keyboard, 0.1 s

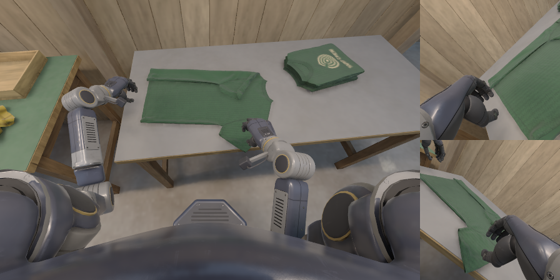R 140 510 290, -8 94 34, -22 -35 91, 30, tips 15 24 124, 21 69 125, 4 69 125, -12 70 122, -28 72 109. L -340 520 500, 8 94 34, -20 35 -92, 29, tips 15 -25 124, 21 -69 125, 4 -69 125, -12 -69 122, -28 -71 109. Base. Head 0 62. Camera 629, 0 88 47, 100 0 0

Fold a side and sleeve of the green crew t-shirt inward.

R> f7 w5 k3 e2 x1 L> d7 f6 s10 k3 q2 x7 thumb 0 -2 0 index 0 1 0 middle 0 1 0
